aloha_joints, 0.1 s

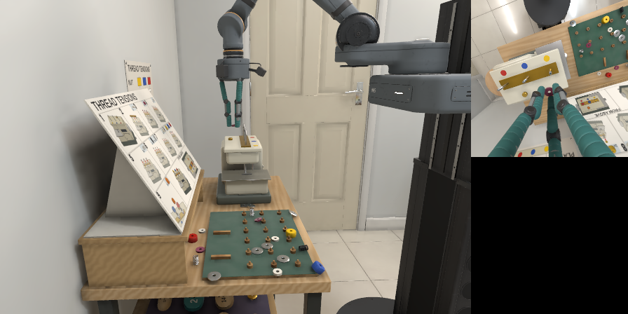R joints 20 -3 34 111 -10 41 -53, 545 -157 258, 0 0 -100, -42 91 0, 20. Torso joints 866. Base. Camera 561 832 413, -2 -96 -26, -100 2 -2
[0.352, -0.052, 0.590, 1.932, -0.178, 0.719, -0.922, 0.16, 0.866, 0.000, 0.000, 0.000]

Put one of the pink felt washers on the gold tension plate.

[0.438, -0.026, 0.598, 1.905, -0.192, 0.743, -1.033, 0.09, 0.866, 0.000, 0.000, 0.000]
